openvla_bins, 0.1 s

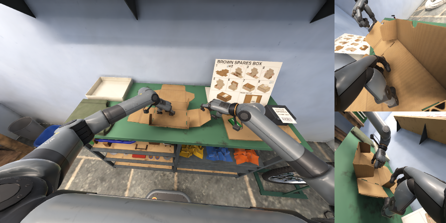R 238 7 655, -20 33 92, -75 -65 7, 26, tips 19 18 107, 27 77 109, 6 44 75, -13 41 67. L -9 16 778, 3 50 87, -100 -1 4, 28, tips 17 -16 108, 27 -77 108, 6 -44 75, -13 -40 67. Base. Head 4 50. Camera 609, 0 -64 -76

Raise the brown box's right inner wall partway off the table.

115 123 124 121 136 121 69 128 128 128 128 128 128 128 128 128 128 128 128 128 128 128 128 128 128 93 128 128 128 128 128 128 128 128 128 128 128 128 128 128 128 128 128
